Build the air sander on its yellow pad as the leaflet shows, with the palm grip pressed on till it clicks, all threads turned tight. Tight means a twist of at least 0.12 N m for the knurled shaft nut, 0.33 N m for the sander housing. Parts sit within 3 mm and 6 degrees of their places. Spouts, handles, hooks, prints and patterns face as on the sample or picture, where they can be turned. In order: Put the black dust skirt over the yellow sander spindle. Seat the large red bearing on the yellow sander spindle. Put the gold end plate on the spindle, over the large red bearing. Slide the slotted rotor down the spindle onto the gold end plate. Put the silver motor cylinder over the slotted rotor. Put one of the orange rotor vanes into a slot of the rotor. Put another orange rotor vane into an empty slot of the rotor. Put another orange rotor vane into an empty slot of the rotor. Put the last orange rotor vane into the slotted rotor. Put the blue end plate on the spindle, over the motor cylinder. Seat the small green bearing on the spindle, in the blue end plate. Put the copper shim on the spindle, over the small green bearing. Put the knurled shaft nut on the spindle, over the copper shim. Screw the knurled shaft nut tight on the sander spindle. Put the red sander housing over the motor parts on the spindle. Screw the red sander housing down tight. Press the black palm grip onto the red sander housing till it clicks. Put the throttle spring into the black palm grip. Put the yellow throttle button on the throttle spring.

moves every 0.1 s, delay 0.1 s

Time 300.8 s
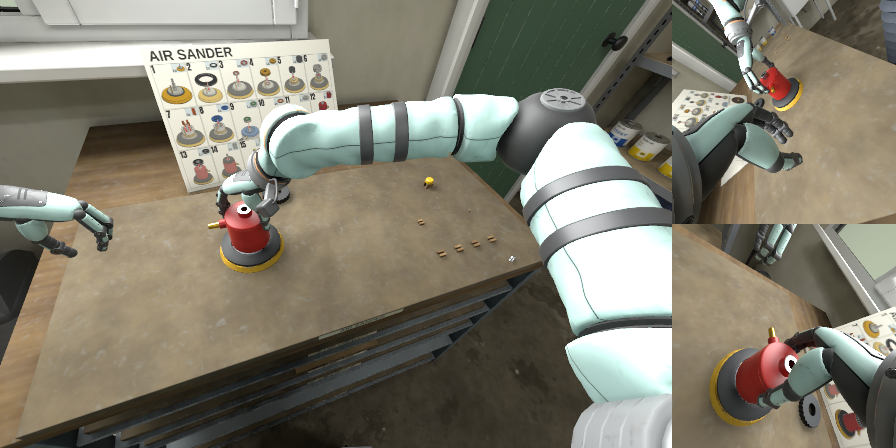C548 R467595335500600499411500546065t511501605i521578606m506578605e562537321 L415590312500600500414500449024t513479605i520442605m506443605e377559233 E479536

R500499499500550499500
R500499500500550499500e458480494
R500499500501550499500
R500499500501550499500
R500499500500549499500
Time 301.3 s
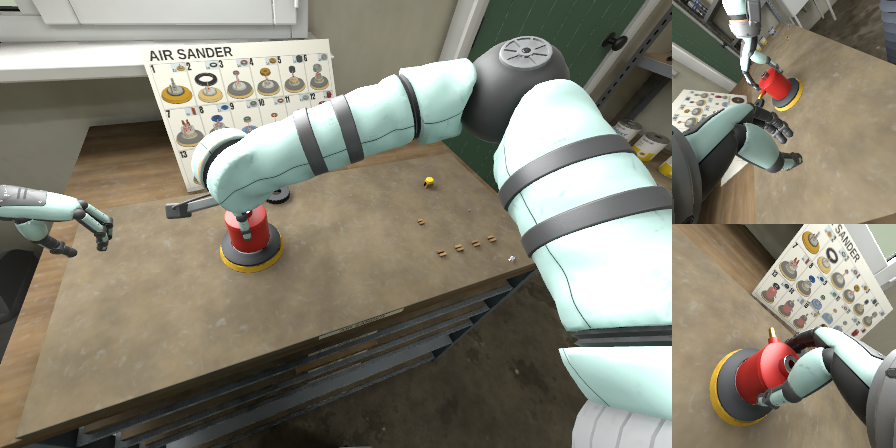C548 R467595335499600500486500599065t512501605i520578606m506578605e544526318 L415590312500600500414500449024t513479605i520442605m506443605e377559233 E479536

R501499500500549499500
R501499500500546499500
R501499500499539499500t505531498
R501499500499526499500
R501498500500512500500
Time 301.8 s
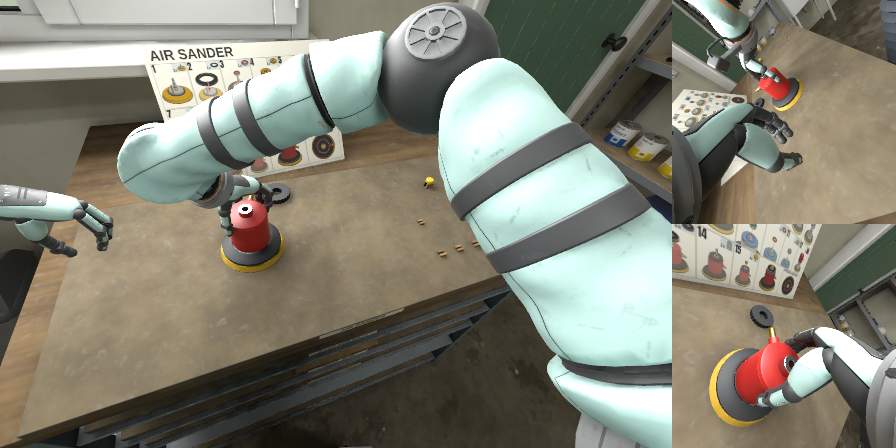C548 R468595336500600500563500578065t512501605i520578606m505578605e522520309 L415590312500600500414500449024t513479605i520442605m506443605e377559233 E479536

R501499500500503500500
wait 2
Rt502516501i499493501m500493500
Rt499500500i500499500m500499500
Rt500499500i500501500m500501500
Rt500499500i500502500m500502500
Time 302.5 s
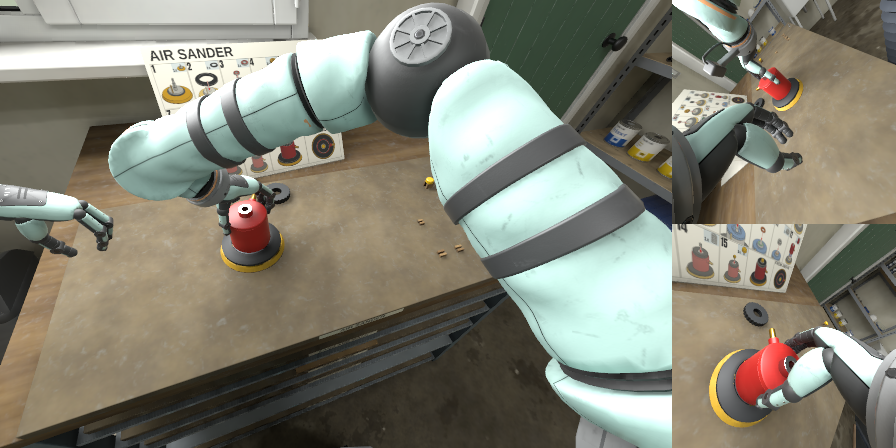C548 R468595336500600501567500574068t512498605i520578606m505579605e519520307 L415590312500600500414500449024t513479605i520442605m506443605e377559233 E479536

Rt501499500i500502500m500502500
R501498498t501499500i500503500m500503500
Rt501494499i500506500m500507500
R501498499t501495500i500506500
Rt500497500
Rt500499500
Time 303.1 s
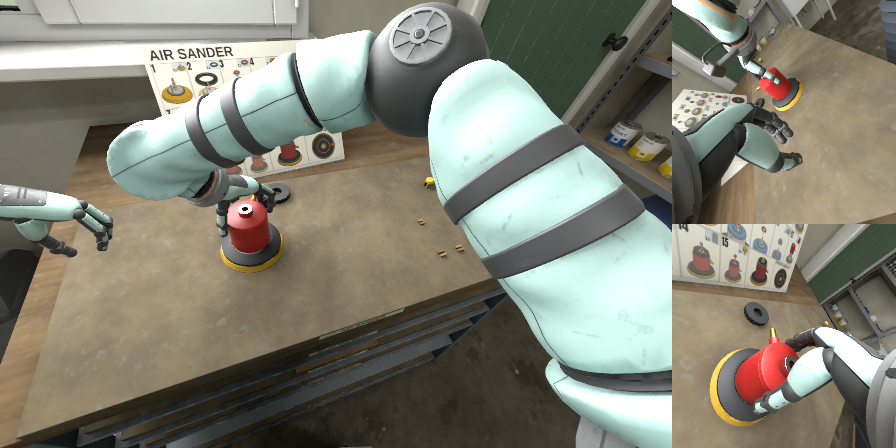C548 R467595335500600500567500574081t513493604i520586605m505586605e519520307 L415590312500600500414500449024t513479605i520442605m506443605e377559233 E479536

hold
hold
R502494499500496500500i500502499
R502487499500490500500
R502485499500479500500
R502489499500467500500
